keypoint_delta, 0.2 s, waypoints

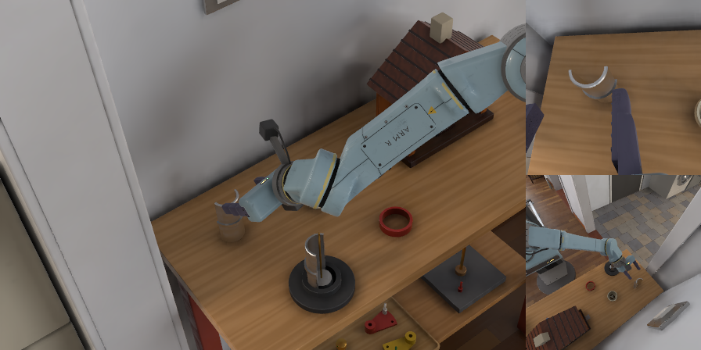R -90 936 869, -59 58 57, 70 0 72, 64. Camera 1080, -6 72 69, 100 9 0

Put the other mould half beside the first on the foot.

R474505514507500517517500507
